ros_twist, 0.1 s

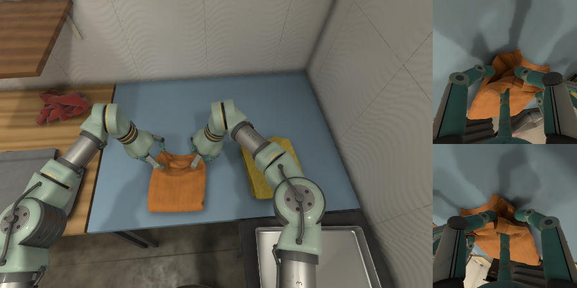R 647 -111 37, -1 36 -93, -88 -45 -16, 37, tips 0 -27 147, 23 13 147, -23 13 146. L 655 25 37, -5 -35 -93, 82 -55 16, 38, tips 0 27 146, 24 -14 146, -23 -14 146. Base. Camera 281 -144 729, 52 -4 -86, -9 -100 0

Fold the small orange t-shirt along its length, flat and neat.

right_twist: {linear: {x: 0.032, y: 0.004, z: 0.000}, angular: {x: -0.05, y: -0.19, z: 0.09}}
right_gripper: {position: 0.038}
right_thumb: {thumb_x: 0.000, thumb_y: 0.000, thumb_z: 0.000}
right_index: {index_x: 0.000, index_y: 0.000, index_z: 0.000}
right_middle: {middle_x: 0.000, middle_y: 0.000, middle_z: 0.000}
left_twist: {linear: {x: 0.023, y: -0.006, z: -0.001}, angular: {x: 0.04, y: -0.17, z: -0.09}}
left_gripper: {position: 0.038}
left_thumb: {thumb_x: 0.000, thumb_y: 0.000, thumb_z: 0.000}
left_index: {index_x: 0.000, index_y: 0.000, index_z: 0.000}
left_middle: {middle_x: 0.000, middle_y: 0.000, middle_z: 0.000}
cmd_vel: {linear: {x: 0.000, y: 0.000}, angular: {z: 0.00}}
